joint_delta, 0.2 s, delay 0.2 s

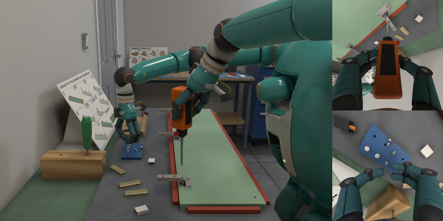R joints 94 26 -81 42 -86 81 83, 617 -107 69, -1 0 -100, -66 75 1, 12, tips 0 -15 130, 12 14 130, -12 14 130. L joints 109 83 -87 130 -91 52 123, 440 142 251, 39 -36 -85, 67 74 -1, 35, tips 0 27 145, 12 -26 146, -12 -26 145. Torso joints 472. Base. Camera 498 859 461, -2 -96 -27, -100 2 1

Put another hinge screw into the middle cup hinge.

R493474496457494487498499t500500500i500500500m500500500 L500501500500502500499485t500469488i500526490m500525491 B500500500
